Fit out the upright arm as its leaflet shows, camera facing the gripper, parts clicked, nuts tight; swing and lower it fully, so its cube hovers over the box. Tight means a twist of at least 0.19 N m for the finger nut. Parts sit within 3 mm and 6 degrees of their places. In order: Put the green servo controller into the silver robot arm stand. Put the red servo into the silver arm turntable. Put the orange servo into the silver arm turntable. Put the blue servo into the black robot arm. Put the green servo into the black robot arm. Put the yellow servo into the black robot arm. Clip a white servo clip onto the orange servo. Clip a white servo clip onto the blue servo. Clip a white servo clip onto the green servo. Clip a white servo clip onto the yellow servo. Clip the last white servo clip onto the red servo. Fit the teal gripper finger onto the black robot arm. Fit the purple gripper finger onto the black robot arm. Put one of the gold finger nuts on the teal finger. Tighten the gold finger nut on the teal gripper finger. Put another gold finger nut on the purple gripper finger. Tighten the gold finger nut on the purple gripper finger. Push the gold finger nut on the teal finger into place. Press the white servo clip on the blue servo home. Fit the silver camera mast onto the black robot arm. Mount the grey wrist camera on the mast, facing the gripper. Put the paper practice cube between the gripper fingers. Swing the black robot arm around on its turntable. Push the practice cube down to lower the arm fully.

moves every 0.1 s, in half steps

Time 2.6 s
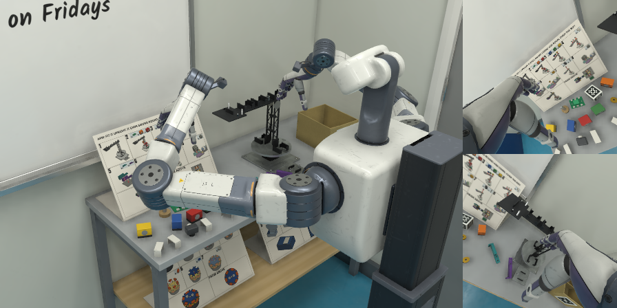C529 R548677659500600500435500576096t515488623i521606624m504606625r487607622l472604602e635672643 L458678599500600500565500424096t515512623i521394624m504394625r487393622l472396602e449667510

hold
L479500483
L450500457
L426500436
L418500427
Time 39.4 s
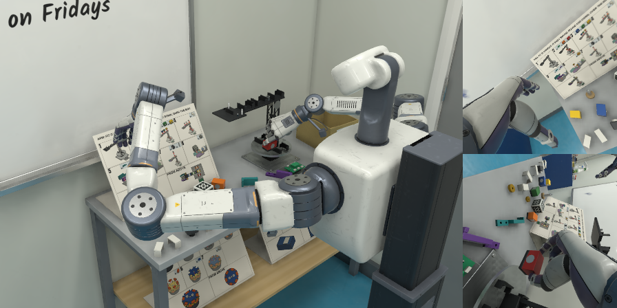C529 R537727684459577549423499436026t515519624i515575625m506545563r490543556l478542551e644676640 L429678575500600500565500424096t515512623i521394624m504394625r487393622l472396602e446669483

R566504574e516502494
R548518554501500502500
R529522533
hold
R502504503
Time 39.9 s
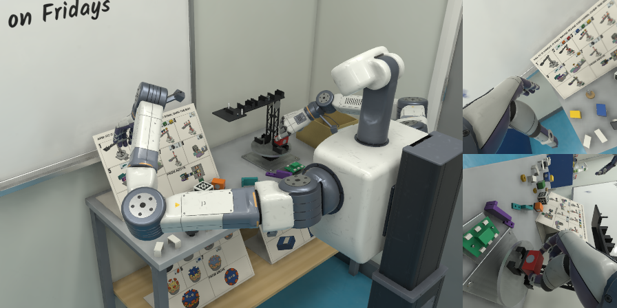C529 R548730696457576549424499435026t515519624i515575625m506545563r490543556l478542551e646678639 L429678575500600500565500424096t515512623i521394624m504394625r487393622l472396602e446669483

R497500499502500499500
hold
hold
hold
R502504499502500503500
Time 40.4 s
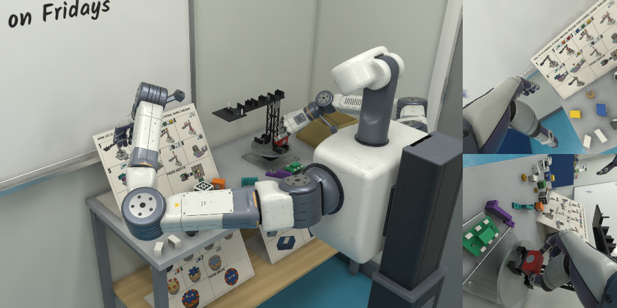C529 R547730696458576550424500435026t515519624i515575625m506545563r490543556l478542551e646678640 L429678575500600500565500424096t515512623i521394624m504394625r487393622l472396602e446669483

R502508499503500505500
R502512499
R502512499
R502510499
R502506499
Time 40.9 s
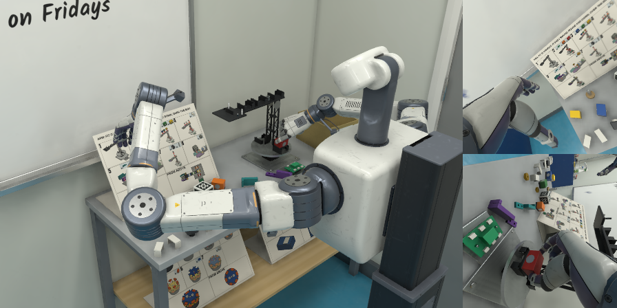C529 R548733696456574551424499435026t515519624i515575625m506545563r490543556l478542551e647679639 L429678575500600500565500424096t515512623i521394624m504394625r487393622l472396602e446669483

R501502497t500512498
R501504497
R500506500495500496500
R498508504490500492500
R494508506489500491500
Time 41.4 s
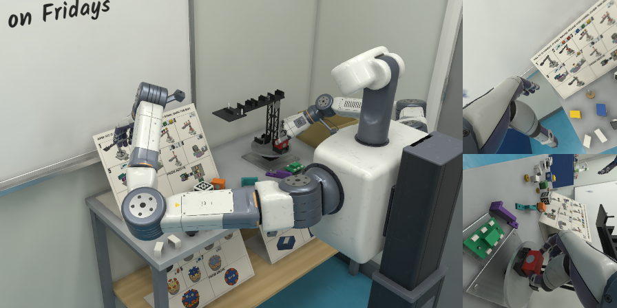C529 R547734696458577548424499435026t515519624i515575625m506545563r490543556l478542551e645680639 L429678574500600500565500424096t515512623i521394624m504394625r487393622l472396602e446669483

R494510506489500491500
R498510504491500494500
R499510503494500494500
R498510501
R498508501
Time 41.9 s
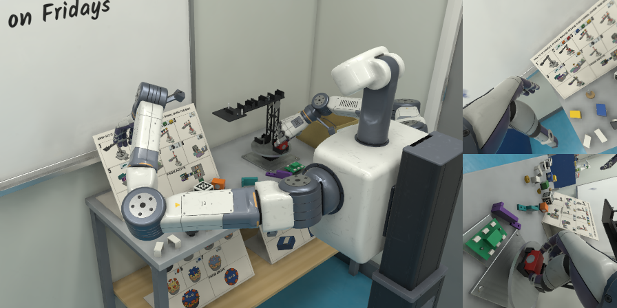C529 R547736697462582544424499435026t514519624i515575625m506545563r490543556l478542551e641680641 L429678574500600500565500424096t515512623i521394624m504394625r487393622l472396602e446669483

R500508500
hold
hold
R498502501
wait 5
Rt500506499i501494499
Rt500501500i500500501
Rt500498500i500502500
Rt500496500i500504500
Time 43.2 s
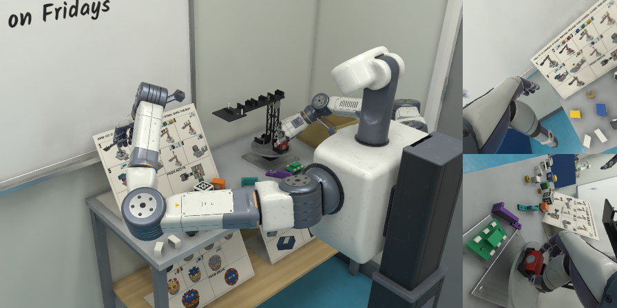C529 R547737696462582544424499435029t514517624i515576626m506545563r490543556l478542551e641680641 L429678574500600500565500424096t515512623i521394624m504394625r487393622l472396602e446669483

Rt500493500i500507499m500499503r500499502l500499501
Rt501493500m500500506r500496504l500500503
Rt501496500i500504500m500500506r500499505l500499504
Rm500500506r500499503
Rm500499505r500501505l501498505
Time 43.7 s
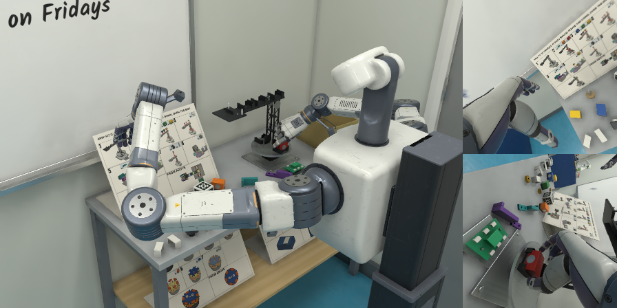C529 R547737696462582544424499435038t515510624i515583625m506544570r490541561l478541555e641680641 L429678574500600500565500424096t515512623i521394624m504394625r487393622l472396602e446669483

Rm500499504l501498503
R502490499498502501500m500500503l501499503
R504472495498506501500r500500502
R508466490494514502500l500500501
R511478481488524501500r500499501l500500501
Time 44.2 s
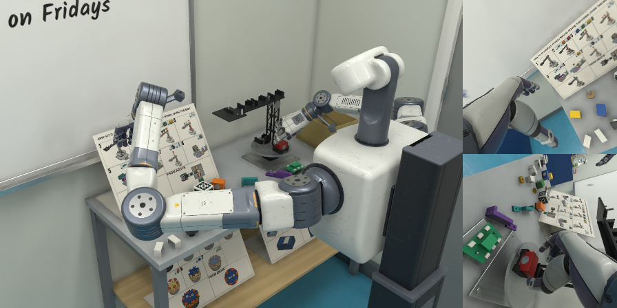C529 R548732695464583544420497441038t515510624i515583625m506544574r490541565l479539559e643678640 L429678574500600500565500424096t515512623i521394624m504394625r487393622l472396602e446669483

R517496475486532500500r500499501
R517506472486536500500
R517508472484538501500
R517508472484540501500
R518508473484538501500
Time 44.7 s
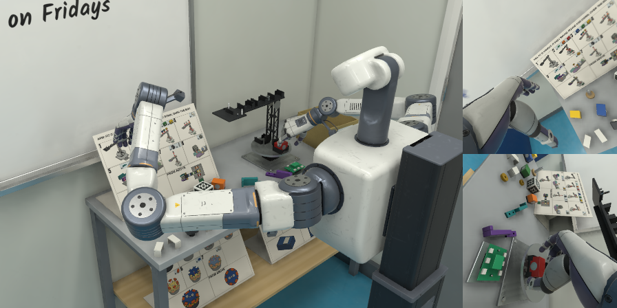C529 R553734688478588541405491470038t515510624i515583625m506544574r490540566l479539560e652675637 L429678574500600500565500424096t515512623i521394624m504394625r487393622l472396602e446669483

R518508473484538501500
R517508472482538502500
R519508471482538502500e521482491
R520508472484538501500e522480490
R518508473484540501500e518492491
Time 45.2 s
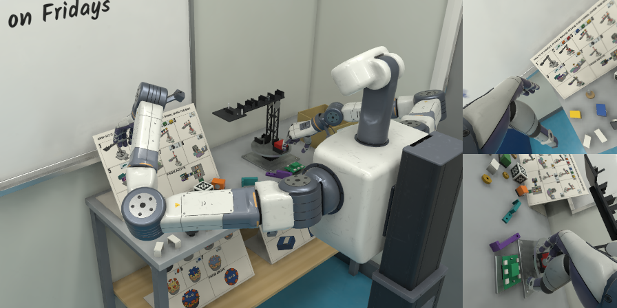C529 R558736681489593534401487503038t515510624i515583625m506544574r490540566l479539560e658670635 L429678574500600500565500424096t515512623i521394624m504394625r487393622l472396602e446669483

R518510473483540504500e519498489
R518510473483540504500
R518508473485538503500
R518508473485538503500
R516510477486534504500
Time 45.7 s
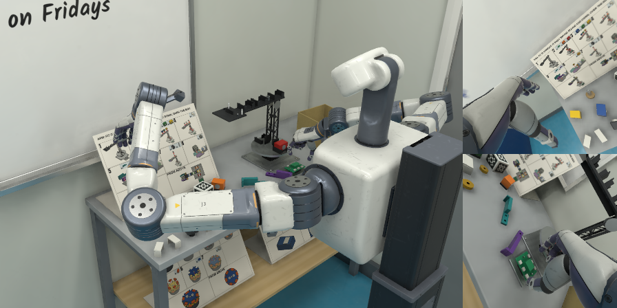C529 R563738674496597524408487536038t515510624i515583625m506544574r490540566l479539560e663671632 L429678574500600500565500424096t515512623i521394624m504394625r487393622l472396602e446670483

R514508481488530503500
R511506488492520503500
hold
hold
hold
B500499503
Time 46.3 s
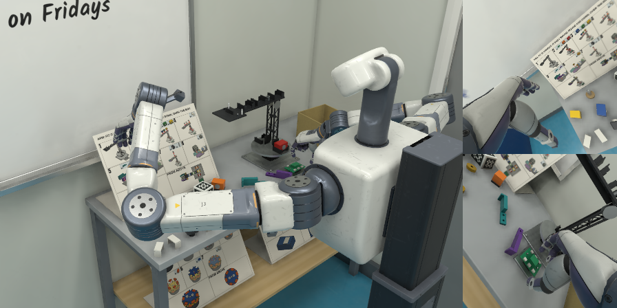C529 R564739672497598520413487547038t515510624i515583625m506544574r490540566l479539560e664671631 L429678574500600500565500424096t515512623i521394624m504394625r487393622l472396602e446670483

B500496511
B500491524
B500486537
R500500500 B499482548
R500500500500502500500 B498479558
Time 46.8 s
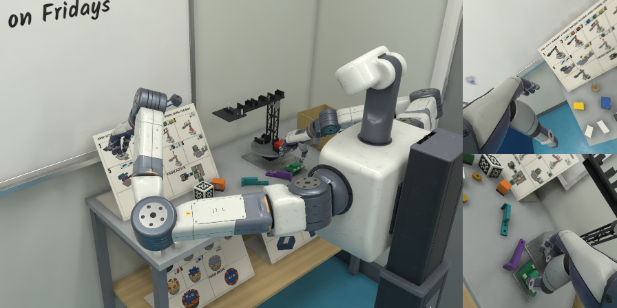C529 R552739673495598520408487538038t515510624i515583625m506544574r490540566l479539560e655671642 L428678562500600500573500431096t515512623i521394624m504394625r487393622l472396602e454670472

B498476566
B496473572
B494471575
B493471578
B491472577
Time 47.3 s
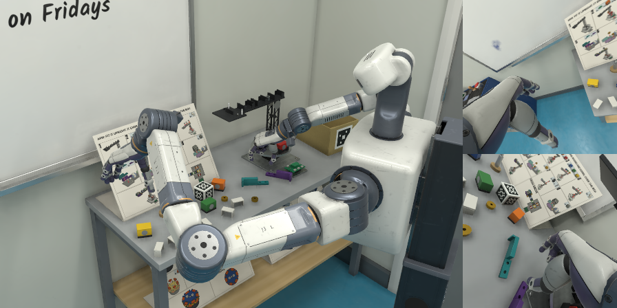C529 R522739666490598518402487513038t515510624i515583625m506544574r490540566l479539560e630671665 L432678526500600500588500453096t515512623i521394624m504394625r487393622l472396602e481670447

B489474574
B489476570
B490480562
B490484552
B491487543
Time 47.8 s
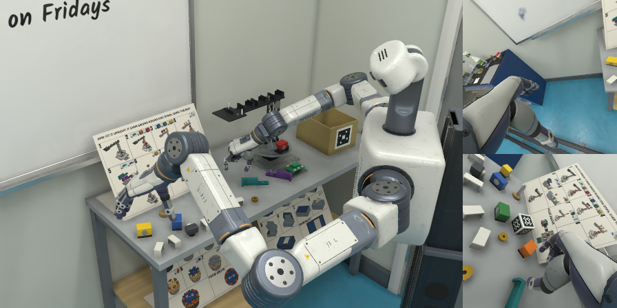C529 R500739651486598515401488488038t515510624i515583625m506544574r490540566l479539560e605671676 L447678494500600500597500476096t515512623i521394624m504394625r487393622l472396602e514670429

B494491531
B496495519
hold
hold
hold
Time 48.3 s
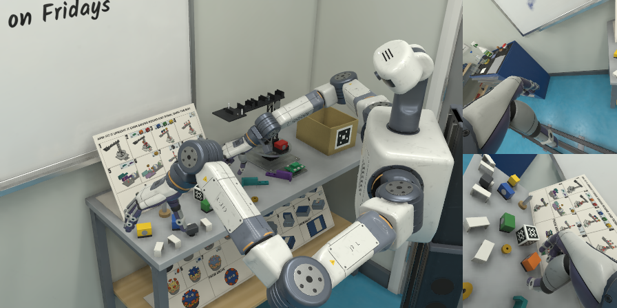C529 R495739646485598514402487482038t515510624i515583625m506544574r490540566l479539560e598671678 L452678485500600500598500482096t515512623i521394624m504394625r487393622l472396602e523670425

hold
hold
R489490505496510498500
R476484511492522496500
R462488518488532493500
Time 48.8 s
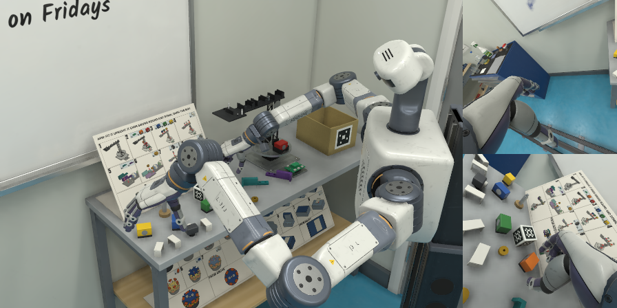C529 R493738647487598512401488489038t515510624i515583625m506544574r490540566l479539560e596671677 L452678485500600500598500482096t515512623i521394624m504394625r487393622l472396602e523670425

R458500523487536492500
R461514521487536492500
R471524517490534492500
R482534509491528494500
R492538506495520496500
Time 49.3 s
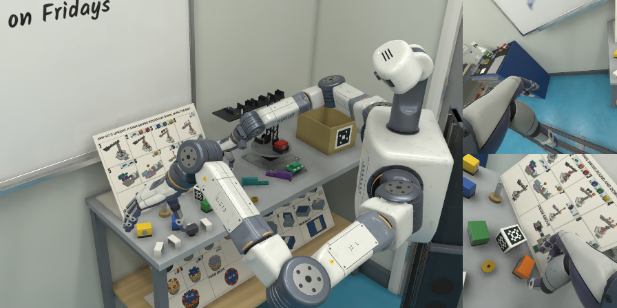C529 R485742651496600504402495518038t515510624i515583625m506544574r490540566l479539560e586674675 L452678485500600500598500482096t515512623i521394624m504394625r487393622l472396602e523670425

R498528501498512497500
hold
R500500500500500500500
hold
hold
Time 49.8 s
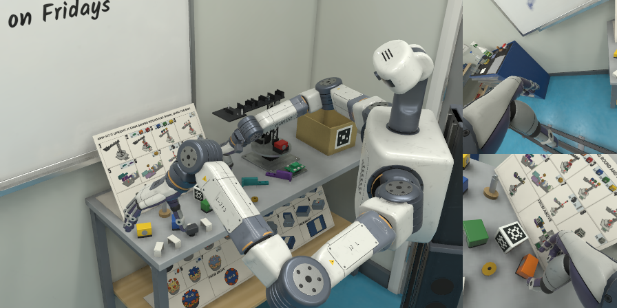C529 R485745651497600503403497523038t515510624i515583625m506544574r490540566l479539560e585676675 L452678485500600500598500482096t515512623i521394624m504394625r487393622l472396602e523670425

R501516497t500503500i500497500
R501532494501502502500t500508500i500492500m500500498r500500498l500500498
R501536494t500503500i500497500m500499500r499500500l501500500
R499526498t500499500i500501500r500500501
R500516500t500497500m500500501r500500501l500500501
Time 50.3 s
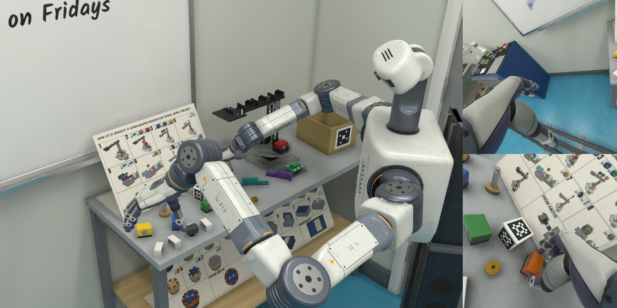C529 R485751651497600504403496524032t515514624i515579625m506543574r490540566l479539559e584678674 L452678485500600500598500482096t515512623i521394624m504394625r487393622l472396602e523670425

hold
hold
hold
Rt500506500i500495500
hold
Ri500495500
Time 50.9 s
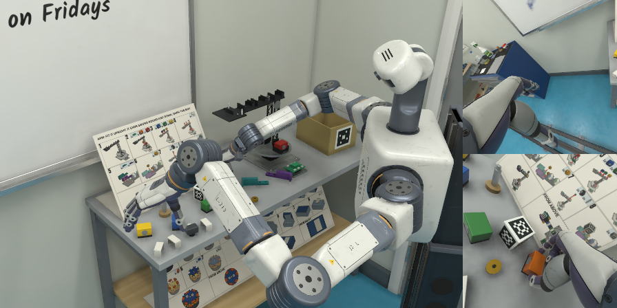C529 R485752651497600504403496524028t515517624i515577625m506544574r490540566l478539560e584678674 L452678485500600500598500482096t515512623i521394624m504394625r487393622l472396602e523670425

Rt500504500i500495500
Rt499500500i500499500
Rt500505499i501495499m500500499r500500499l501500499
Rt500509499i501491499m500500497r500500497l501500497
Rt501512498i501489498
Rm500500497r500500497
Rt501512498i501488498m500500497r500500497l501500498
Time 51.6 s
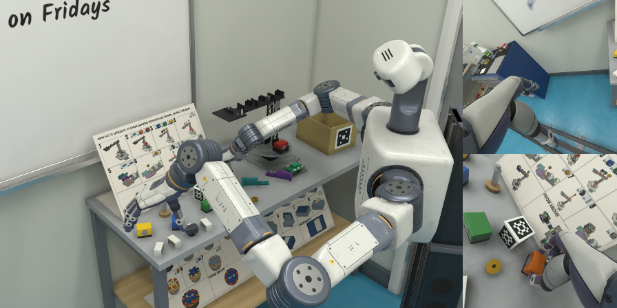C529 R485752651497600504403496524026t515519624i515575625m506544571r490540563l479539557e584678674 L452678485500600500598500482096t515512623i521394624m504394625r487393622l472396602e523670425

Rm500500497l501501498
Rm500500497r500500497l501501498
R500490500m500500497r500500497l500500498
R504474499
R515454497m500500497r500501497l500500498
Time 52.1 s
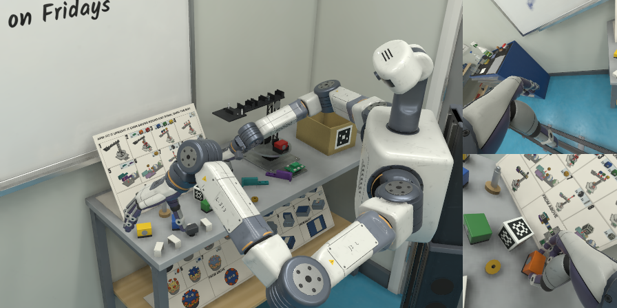C529 R486750651497600504403496524026t515519624i515575625m506544567r490540559l479540554e584678674 L452678485500600500598500482096t515512623i521394624m504394625r487393622l472396602e523670425

R536436493500498500500e538468513
R555424490501494502500e556464516
R568416486502494503500m500501498r499501499l500501499e570462516
R577414485504494502500
R578412484503494501500
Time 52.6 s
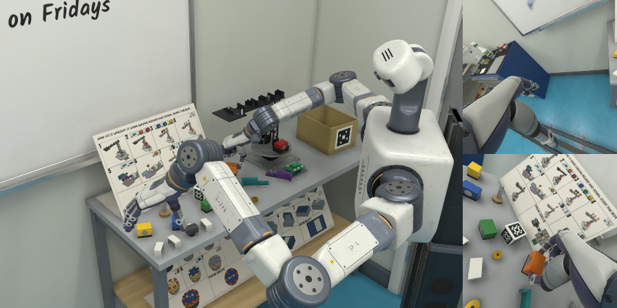C529 R499731648495600505402494521026t515519624i515575625m506545563r490541557l478541552e599670678 L452678485500600500598500482096t515512623i521394624m504394625r487393622l472396602e523669425

R579414486503492501500r500501499l500501499
R578412487501492502500
R575410493501492502500
R568406505501490502500
R559402521501486502500
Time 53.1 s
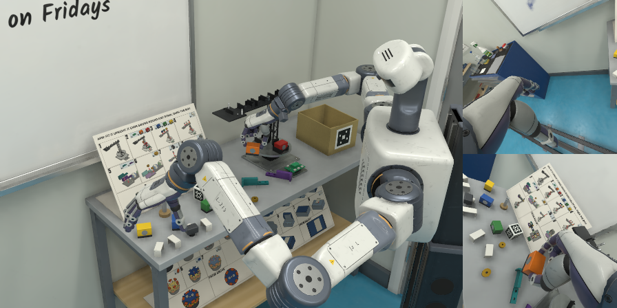C529 R517709646492599507401491514026t515519624i515575625m506545563r490542556l478542551e620664677 L452678485500600500598500482096t515512623i521394624m504394625r487393622l472396602e523669425

R545402535501484502500
R530404552498484501500
R514408568496482501500
R498416580496480501500e503504501
R483426590496480501500e477506506
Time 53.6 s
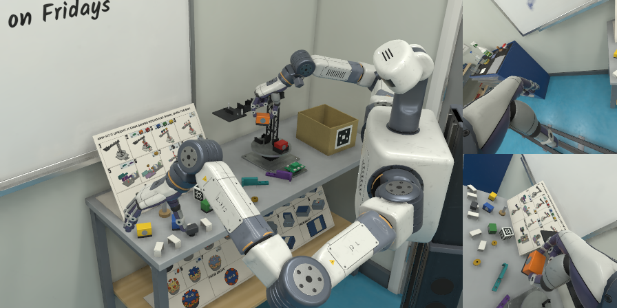C529 R524686659490599505401490499026t515519624i515575625m506545563r490542556l478542551e630663675 L452678485500600500598500482096t515512623i521394624m504394625r487393622l472396602e523670425

R474436594496480501500
R466444597496480501500
R464450601496480501500
R463460604496480498500
R467476609496478498500
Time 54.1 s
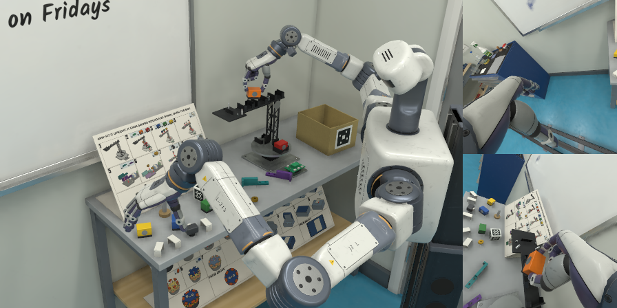C529 R516673683490599498402489483026t515519624i515575625m506545563r490542556l478542551e616662678 L452678485500600500598500482096t515512623i521394624m504394625r487393622l472396602e523670425

R472494613496474498500
R484524606496472498500e421488500
R498554595495470496500
R515578577497472495500
R525596556499476496500
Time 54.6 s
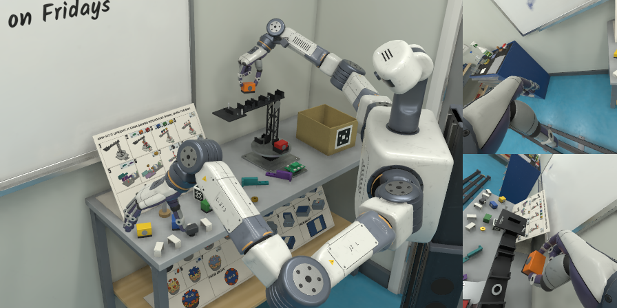C529 R514680707494599491409490460026t515519624i515575625m506545563r490542556l478542551e598661678 L452678485500600500598500482096t515512623i521394624m504394625r487393622l472396602e523670425

R531606539501478494500
R533608528501480494500
R536608522501482494500
R537608519499484496500
R537610519499484496500
